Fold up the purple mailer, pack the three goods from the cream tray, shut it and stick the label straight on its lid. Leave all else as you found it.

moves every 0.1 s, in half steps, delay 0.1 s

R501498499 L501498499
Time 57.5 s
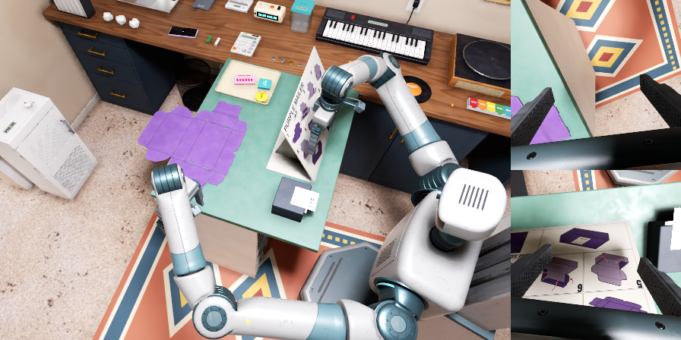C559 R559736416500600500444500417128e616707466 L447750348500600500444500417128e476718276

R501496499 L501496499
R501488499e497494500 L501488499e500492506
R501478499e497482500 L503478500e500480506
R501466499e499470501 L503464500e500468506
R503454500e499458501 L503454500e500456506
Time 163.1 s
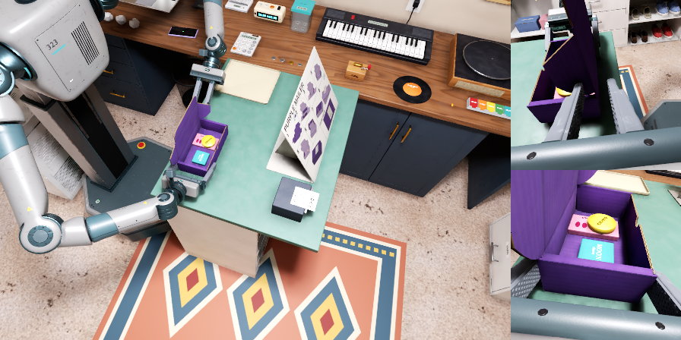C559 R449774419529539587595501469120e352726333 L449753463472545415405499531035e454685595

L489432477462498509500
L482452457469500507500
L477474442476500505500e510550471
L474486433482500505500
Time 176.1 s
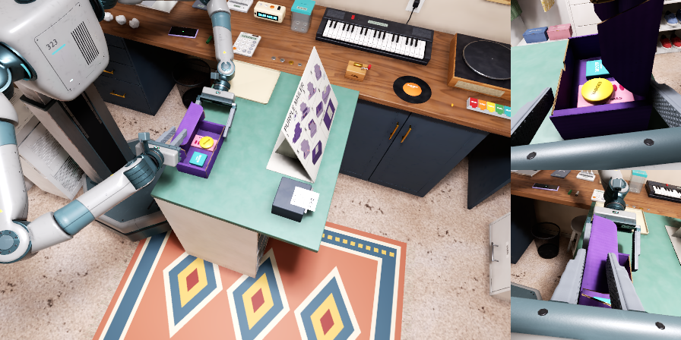C559 R438733425527542587596499471031e349707320 L457768446472539412405500530128e461701579

L493540502
hold
hold
hold
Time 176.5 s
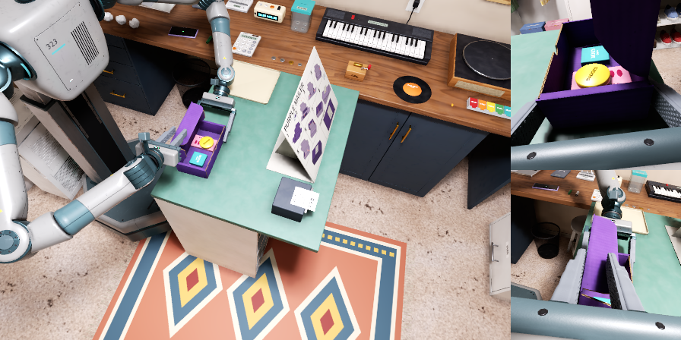C559 R438733425527542587596499470031e348706320 L457774446472540413405500530128e460706577

hold
L500498500500500500491
hold
L500498500500500500491
hold
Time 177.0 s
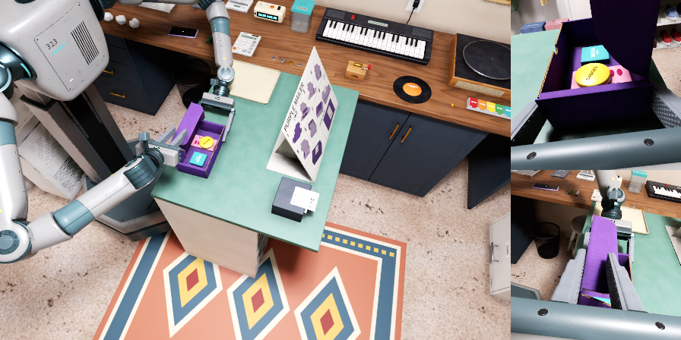C559 R438733425527542587596499470031e348706320 L457774446472540413405500530121e460706577

hold
hold
R505510488502502507500
R514516478502504513500
R524522473504508517500
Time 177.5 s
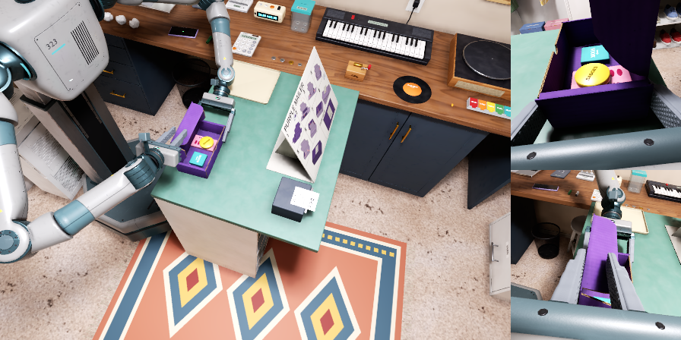C559 R439734424527542587595500470031e348706320 L457774446472540413405500530120e460706577

R530524479505508518500
R532528483504510520500
R533532487505510521503
R532534488504510522500
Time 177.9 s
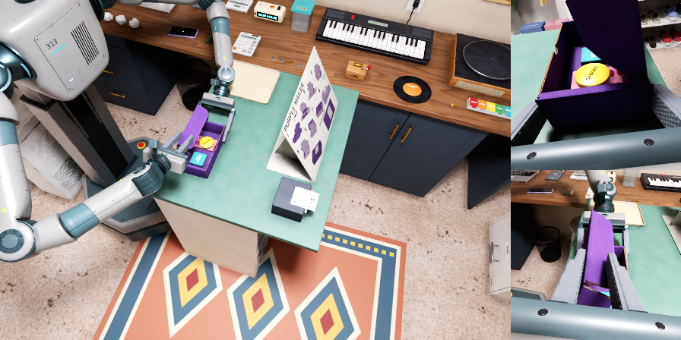C559 R444737421527542587594510466031e350708321 L457774446472540413405500530120e460706577

R531536490505510524500 L499498501
R528538490505510524500
R525540493505510524500
R522542493505510524500
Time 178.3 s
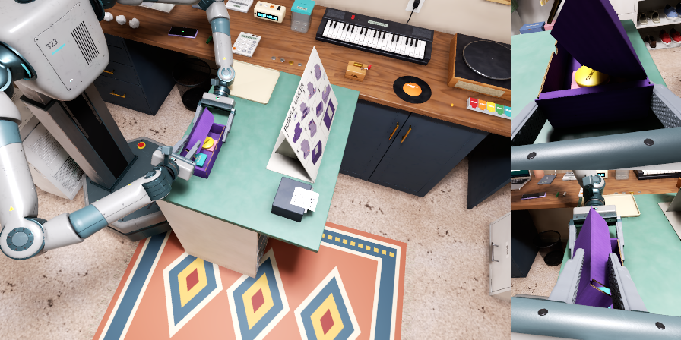C559 R449741419527542587590521462035e354709323 L457774446472540413405500530120e460706577

R518544495504510522504
R515546495504510522500
R514544496504510522500
R511542497505510521500
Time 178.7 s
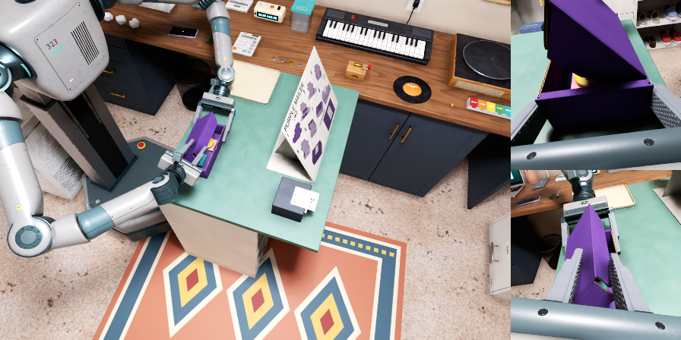C559 R453748418527542587585532458039e357712325 L457774446472540413405500531120e460706577

R507540498505510521500
R504540498505508518500
R501538501502506515500
R499536501
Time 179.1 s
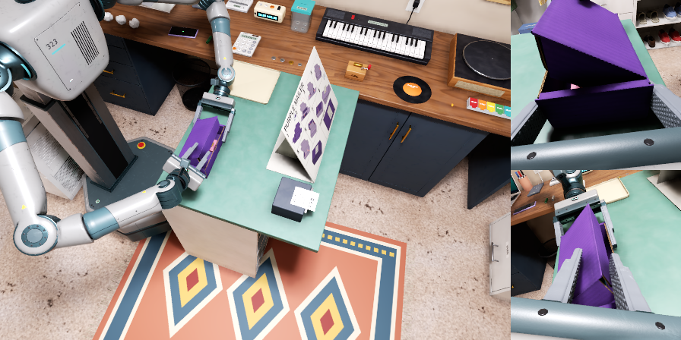C559 R455753417527541587579542455040e358714327 L457774446471540413405500531120e460705577

R496532502
R494524503
R493518502499500501500
R492510503
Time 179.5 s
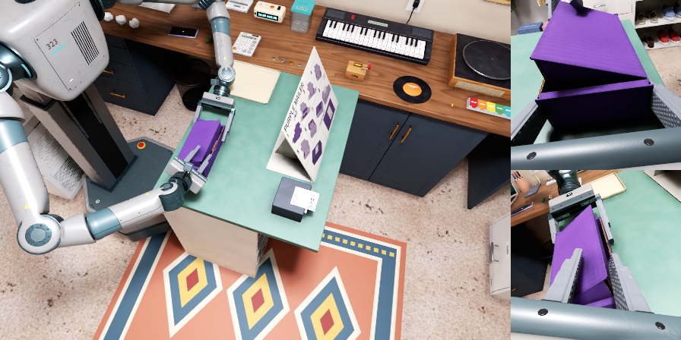C559 R456757417528542587576545454040e359715328 L456774446471540413405500532120e460706577

hold
hold
R511506488499498501516e516496503
R526506475e526496507
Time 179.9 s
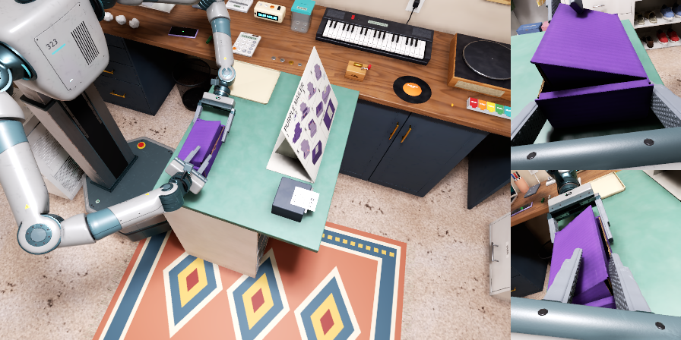C559 R456757417528542587576545454042e359716328 L456774446470540413405500532120e460706577

R531504471e526496507
R522504479
R512514487
R505526491 L493498502500502500515
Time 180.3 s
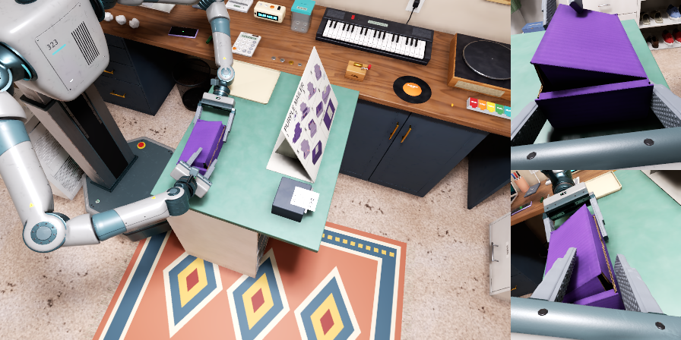C559 R460758414526542587576546455057e362716329 L457774446473540412404500529120e460706577

R505534494 L493498502501502499504
R503538497
R501530499
hold
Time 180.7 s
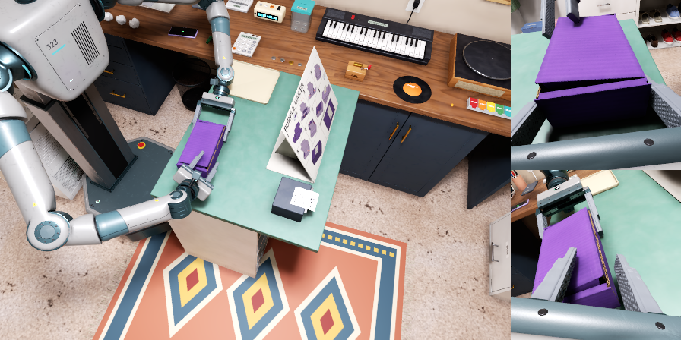C559 R461763413526542587576546455057e363717331 L457774446473541413404500529124e460705578

R499508499
hold
hold
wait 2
R497460497 L511496542
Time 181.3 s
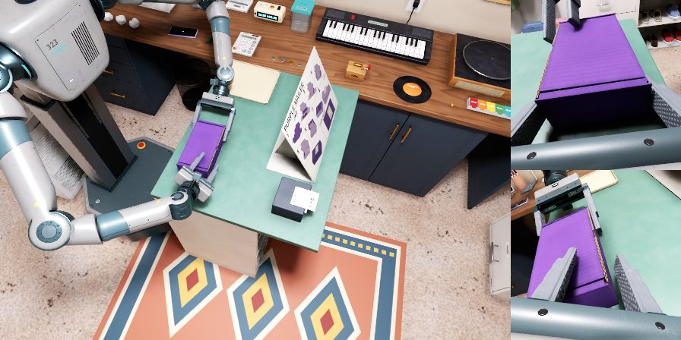C559 R461764413526542587576546455057e363719331 L457774446473541413404500529124e460705578

R492422490499502499500 L521488581
R474402472501508501500 L528468606504500498500
R452414452503516506500 L528440600508500497504
R431438424506522511500 L522412574514502496500
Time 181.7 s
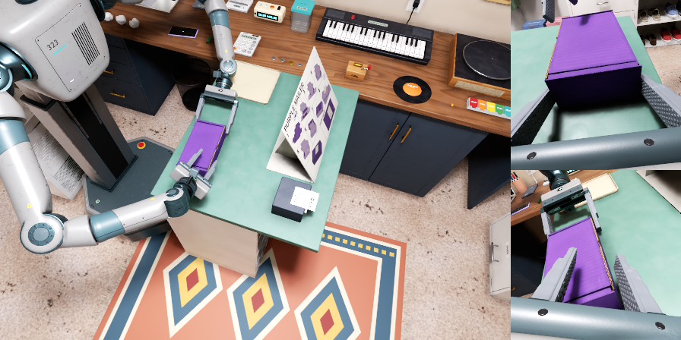C559 R460754411528542586575546453056e362714328 L460772457473541413404500529124e457702584

R416460405506526514476 L518396543518502495500
R413472400508528515500e373454450 L514402499525504493500
R414478401508528515500e375454457 L511416464531504490500e551418465
R414480404509528514500e376452464 L512432430538504488500e571428424
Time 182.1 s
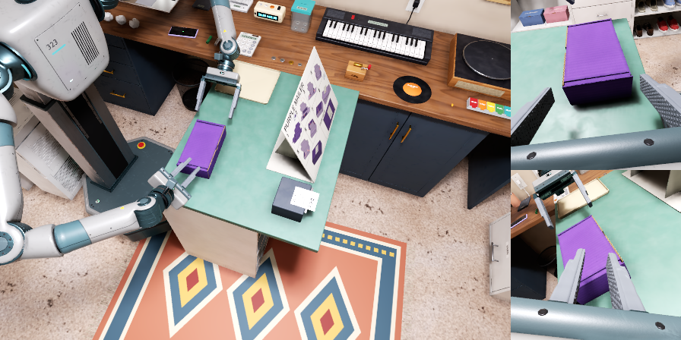C559 R448748397537542583564552444032e344707319 L463758463474551418405500531128e457687591

R413482403508528515500 L516442407542504484500
R410480397508528515500 L521444393544504484460
R407480394508530515500 L522444383547504481460
R404478392508530515500 L522442380547504481460
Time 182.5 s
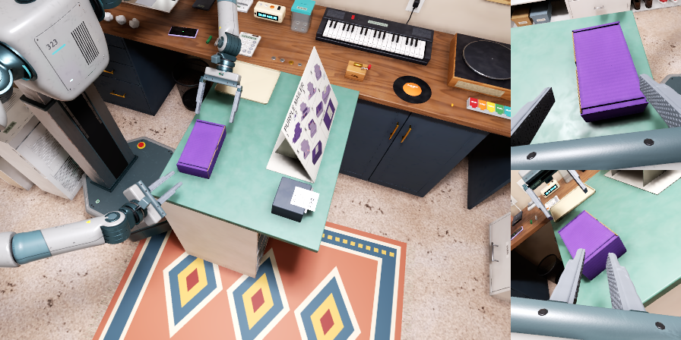C559 R435745382546542578551560438032e324699314 L465749449475569432406500534111e469676578

R404478392508532515500 L522442380547504481460
R404478392508532515500 L522440380547504481460
R404478392508532515500 L522440380549504482468e539398280
R404480392507530517500 L519438380549504482500e519400275
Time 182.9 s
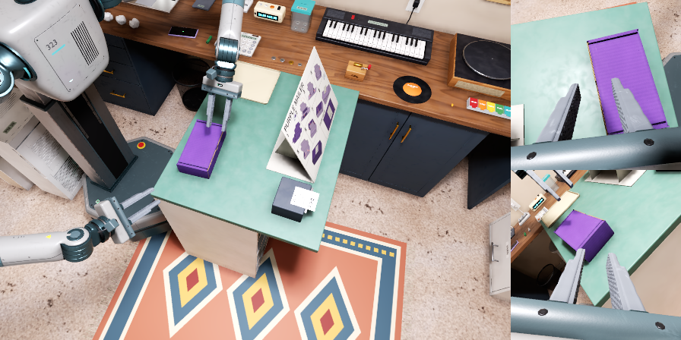C559 R420742365556543571534566433032e304688313 L469740430481586452407500536033e482662549

R404478389507530517500 L519438380547504481500e498404272
R402480390507530517500 L515446400539504484500
R402478390508532515500 L509462436526504489500
R404478392508532515500 L504480471
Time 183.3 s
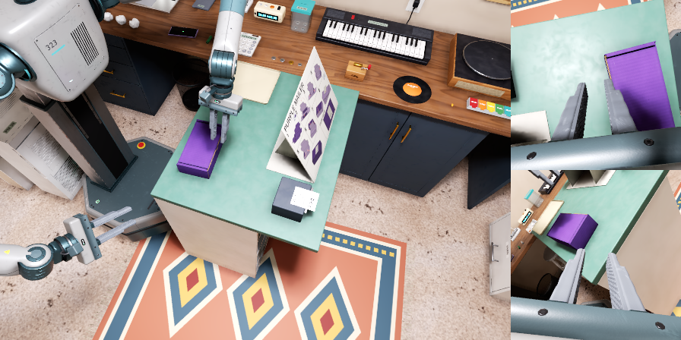C559 R405739348563546563517571431032e288674315 L472732412489596474408499539026e483647516

R404478395508532515500
R404478395507532517500
R402480390507532517500
R401480389507532517500
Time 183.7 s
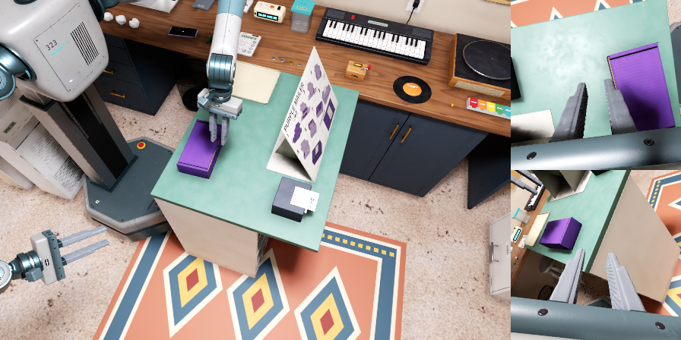C559 R390736331569549553499574433032e277659319 L472730410490597478408499539026e482644508

R399482388507532517500e462448527
R401480389507532517500 L499498501
R402480390508532515500
R417482409506526514500
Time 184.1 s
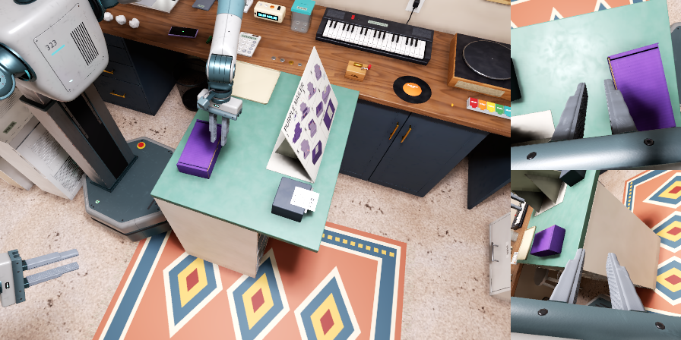C559 R375734313573553543481576438032e270649324 L472730410490597478408499539026e482644508

R445488442
hold
hold
hold
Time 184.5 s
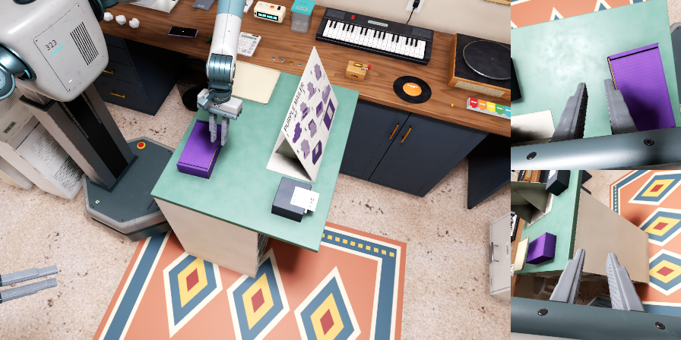C559 R366732303574556538472576442032e267644327 L472730410490597478408500539026e482644508

hold
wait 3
L500498506
R499498504500502500500
hold
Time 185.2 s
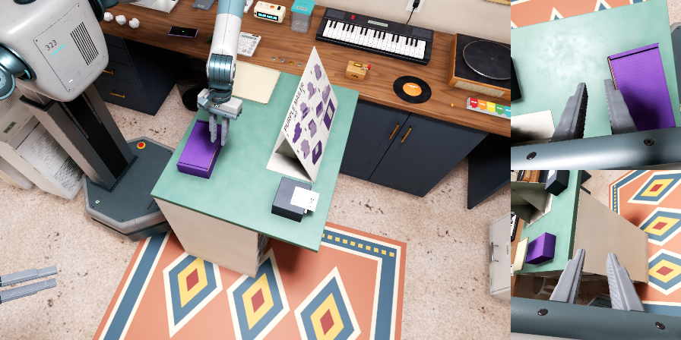C559 R366732303574556538472576442032e267644327 L472730410490597478408499539026e482644508

R499496504
hold
hold
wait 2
B500497503
